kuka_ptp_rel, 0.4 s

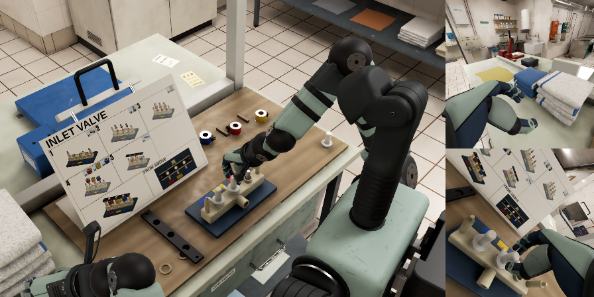R joints 152 6 45 130 50 0 34, 435 -99 116, 0 0 -100, 97 -25 0, 24, tips 13 20 105, 20 57 106, 5 57 105, -9 35 50. L joints 167 81 52 115 84 17 14, 480 440 269, 63 -31 -71, -45 -89 0, 44, tips 13 -11 104, 19 -67 105, 5 -68 105, -8 -33 56. Torso joints 703. Camera -71 648 1060, 43 -59 -68, -81 -59 0

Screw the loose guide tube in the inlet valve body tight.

R: PTP_REL {A1 -2.54, A2 22.80, A3 -6.51, A4 0.63, A5 -19.88, A6 2.39, A7 -58.93}
R: GRIP(23.9)
R: SET_thumb({thumb_x 0.0, thumb_y 1.1, thumb_z -0.5})
R: SET_index({index_x 0.0, index_y -0.2, index_z -1.0})
R: SET_middle({middle_x 0.0, middle_y -1.0, middle_z -0.2})
R: SET_ring({ring_x 0.0, ring_y -0.7, ring_z 3.7})
L: PTP_REL {A1 0.04, A2 0.22, A3 0.00, A4 -0.03, A5 0.01, A6 0.06, A7 -0.20}
L: GRIP(44.3)
